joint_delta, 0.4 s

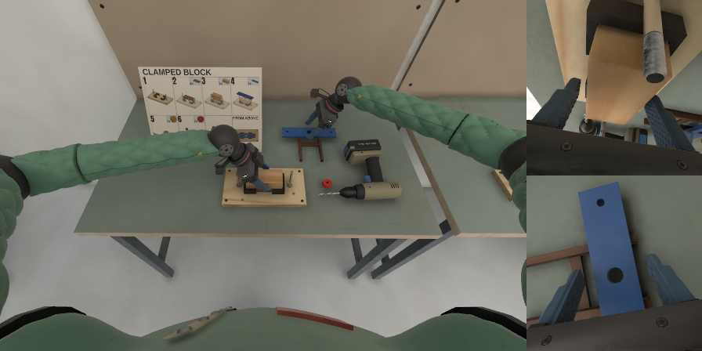R joints 61 42 -78 83 -85 61 -58, 851 -184 820, 1 50 -87, 100 -1 0, 71. L joints 55 42 -83 117 -111 55 -20, 598 -7 847, 0 -55 -84, 100 -1 1, 75. Torso joints 764. Base. Head 0 54. Camera 138 -1 1513, 58 0 -82, 0 -100 0

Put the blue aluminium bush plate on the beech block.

R495498500494499496494473 B500500500 E500500
